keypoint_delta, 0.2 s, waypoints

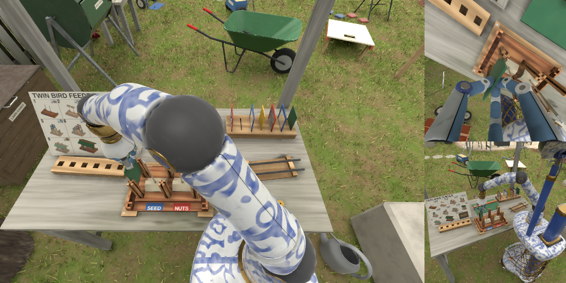R -284 572 327, -5 100 1, 100 5 -1, 0, tips 0 -10 147, 5 4 146, -5 4 146. Base. Head 0 54. Camera 1593, 0 81 59, 100 0 0

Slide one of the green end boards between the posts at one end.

R501538500489500500508501500t500518490i481488485m519488485 B500500500 E500500
